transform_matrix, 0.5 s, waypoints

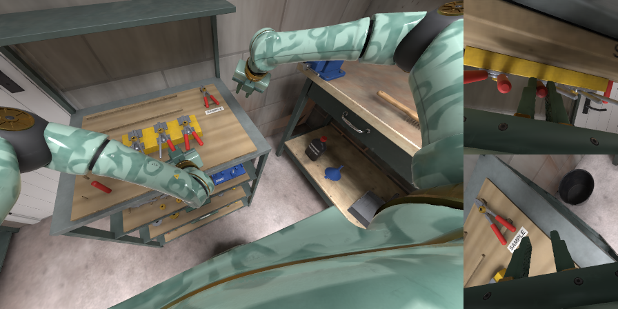R 629 -254 126, 50 3 -87, -52 -79 -33, 29. L 510 49 50, 92 20 -35, -21 98 0, 14. Base. Camera 156 -26 482, 52 -20 -83, -36 -93 0
right matrix: 0.697 -0.515 0.499 0.629 -0.609 -0.793 0.032 -0.254 0.379 -0.326 -0.866 0.126; gripper: 0.029
left matrix: -0.341 -0.212 0.916 0.510 -0.073 0.977 0.198 0.049 -0.937 0.000 -0.348 0.050; gripper: 0.014
base: 0.000 0.000 0.000

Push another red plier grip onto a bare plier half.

right matrix: 0.697 -0.515 0.498 0.629 -0.609 -0.793 0.032 -0.255 0.378 -0.326 -0.867 0.126
left matrix: -0.340 -0.210 0.917 0.524 -0.073 0.978 0.197 0.052 -0.938 0.000 -0.347 0.049; gripper: 0.000
